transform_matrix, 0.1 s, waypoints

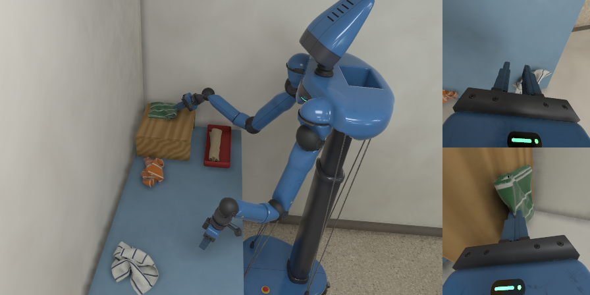R 688 -516 1032, 82 -14 -56, 56 1 83, 4. L 458 441 983, 34 0 -94, 32 94 12, 28. Base. Camera 471 1508 2245, -3 -81 -59, -100 -3 9
right matrix: 0.110 0.564 0.818 0.688 0.991 0.005 -0.137 -0.516 -0.081 0.825 -0.559 1.032; gripper: 0.004
left matrix: -0.884 0.318 0.344 0.458 0.340 0.940 0.003 0.441 -0.322 0.119 -0.939 0.983; gripper: 0.028
base: 0.000 0.000 0.000

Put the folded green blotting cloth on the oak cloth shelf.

right matrix: 0.112 0.560 0.821 0.673 0.990 0.005 -0.138 -0.517 -0.081 0.829 -0.554 1.016; gripper: 0.002
left matrix: -0.889 0.314 0.334 0.458 0.333 0.943 -0.001 0.441 -0.315 0.110 -0.943 0.983
